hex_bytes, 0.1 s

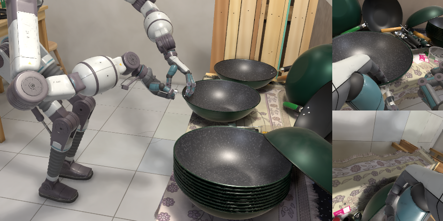R 51 664 1424, 90 25 -36, 12 65 75, 0, tips 24 46 133, 28 68 136, 9 56 79. L 58 694 1551, -24 81 -53, -95 -10 29, 68, tips 26 -29 153, 24 -114 155, 7 -121 155. Base. Camera 1347, 1 46 89, 100 -2 0

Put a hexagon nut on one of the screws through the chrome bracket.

83E8A47FA85074379AFFA8008008008008008008008008008008008008008008008E08008008008187C97F57F48017F7800800800
